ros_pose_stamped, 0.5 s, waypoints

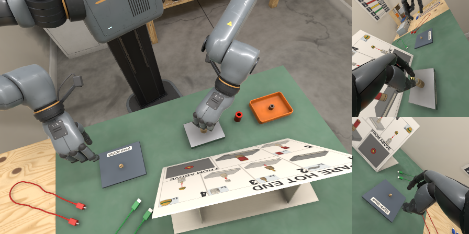R 481 -306 144, 5 -1 -100, 100 -9 5, 24, tips 17 18 123, 26 74 125, 6 44 75, -13 41 67. L 564 24 87, 1 -5 -100, -31 95 -5, 0, tips 16 -36 124, 25 -58 124, 6 -45 64, -13 -42 57. Base. Camera 782 -133 653, -45 14 -88, 50 86 -11
right_pose: {position: {x: 0.4810, y: -0.3061, z: 0.1442}, orientation: {x: 0.736, y: 0.676, z: 0.013, w: 0.021}}
right_gripper: {position: 0.0241}
right_thumb: {thumb_x: 0.0168, thumb_y: 0.0185, thumb_z: 0.1233}
right_index: {index_x: 0.0260, index_y: 0.0741, index_z: 0.1247}
right_middle: {middle_x: 0.0056, middle_y: 0.0440, middle_z: 0.0745}
right_ring: {ring_x: -0.0131, ring_y: 0.0406, ring_z: 0.0665}
left_pose: {position: {x: 0.5640, y: 0.0240, z: 0.0867}, orientation: {x: -0.156, y: 0.987, z: -0.025, w: 0.002}}
left_gripper: {position: 0.0000}
left_thumb: {thumb_x: 0.0163, thumb_y: -0.0356, thumb_z: 0.1235}
left_index: {index_x: 0.0245, index_y: -0.0581, index_z: 0.1242}
left_middle: {middle_x: 0.0056, middle_y: -0.0452, middle_z: 0.0637}
left_ring: {ring_x: -0.0135, ring_y: -0.0420, ring_z: 0.0573}
base: {forward: 0.0000, left: 0.0000, turn_left: 0.000}

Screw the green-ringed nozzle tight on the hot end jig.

right_pose: {position: {x: 0.4819, y: -0.3059, z: 0.1436}, orientation: {x: 0.736, y: 0.676, z: 0.013, w: 0.021}}
right_gripper: {position: 0.0243}
right_index: {index_x: 0.0258, index_y: 0.0741, index_z: 0.1246}
right_middle: {middle_x: 0.0056, middle_y: 0.0440, middle_z: 0.0746}
right_ring: {ring_x: -0.0133, ring_y: 0.0405, ring_z: 0.0666}
left_pose: {position: {x: 0.5645, y: 0.0196, z: 0.0852}, orientation: {x: 0.285, y: 0.958, z: -0.025, w: -0.012}}
left_thumb: {thumb_x: 0.0188, thumb_y: -0.0496, thumb_z: 0.1192}
left_index: {index_x: 0.0236, index_y: -0.0459, index_z: 0.1195}
left_middle: {middle_x: 0.0056, middle_y: -0.0448, middle_z: 0.0642}
left_ring: {ring_x: -0.0134, ring_y: -0.0420, ring_z: 0.0572}
base: {forward: 0.0001, left: 0.0000, turn_left: 0.000}
